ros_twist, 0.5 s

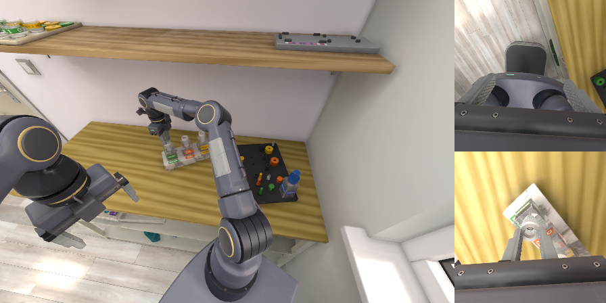R 615 -369 165, 0 0 -100, 38 -93 -1, 25. L 308 -25 369, 0 0 -100, 0 -100 0, 110. Base. Head -54 47. Camera 20 -66 730, 40 -55 -74, -81 -59 0

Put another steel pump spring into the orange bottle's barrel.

right_twist: {linear: {x: -0.012, y: -0.004, z: 0.016}, angular: {x: 0.00, y: 0.00, z: 0.00}}
right_gripper: {position: 0.025}
left_twist: {linear: {x: 0.000, y: 0.000, z: 0.000}, angular: {x: 0.00, y: 0.00, z: 0.00}}
left_gripper: {position: 0.110}
cmd_vel: {linear: {x: 0.000, y: 0.000}, angular: {z: 0.000}}
head: {pan: 0.00, tilt: 0.00}
